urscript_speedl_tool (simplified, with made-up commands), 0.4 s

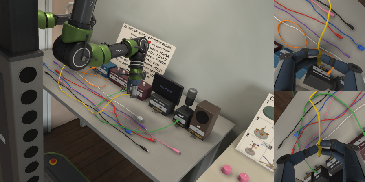R 85 611 988, 0 100 7, -15 -7 99, 4, tips 0 -11 127, 12 10 130, -12 10 130. L -251 613 1350, 5 100 1, -97 4 24, 4, tips 0 11 127, 12 -10 130, -12 -10 130. Base. Camera 742, 9 50 86, 98 -18 0

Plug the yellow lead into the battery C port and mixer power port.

right: speedl(in_tool([0.021, 0.138, 0.017, 0.00, 0.07, -0.56]), a=5)
right: rq_move(255)
right: set_thumb([0.000, 0.000, 0.000])
right: set_index([0.000, 0.000, 0.000])
right: set_middle([0.000, 0.000, 0.000])
left: speedl(in_tool([-0.031, -0.134, 0.114, -0.04, 0.06, 0.58]), a=5)
left: rq_move(255)
left: set_thumb([0.000, 0.000, 0.000])
left: set_index([0.000, 0.000, 0.000])
left: set_middle([0.000, 0.000, 0.000])
set_base([0.000, 0.000, 0.000])
